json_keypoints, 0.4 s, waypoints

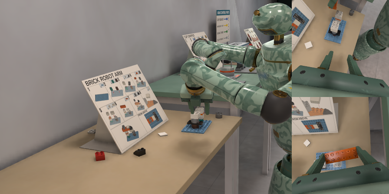R 509 -88 884, 46 -13 -88, -28 -96 0, 95. L 520 164 884, -18 -54 -82, -94 33 -1, 45. Base. Camera 708 1354 1230, 1 -97 -23, -100 0 -5
{"right": {"points": [454.5, -72.1, 989.3, 525.5, -32.7, 883.9, 493.2, -142.9, 883.6]}, "left": {"points": [541.1, 228.8, 982.4, 488.9, 174.4, 883.5, 550.5, 152.8, 884.4]}, "base": [0.0, 0.0, 0.000]}

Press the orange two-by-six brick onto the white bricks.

{"right": {"points": [432.8, -12.8, 974.9, 507.4, 15.6, 869.3, 461.3, -86.4, 868.6]}, "left": {"points": [541.1, 228.8, 982.7, 488.9, 174.3, 883.8, 550.6, 152.7, 884.8]}, "base": [0.0, -0.2, 0.000]}
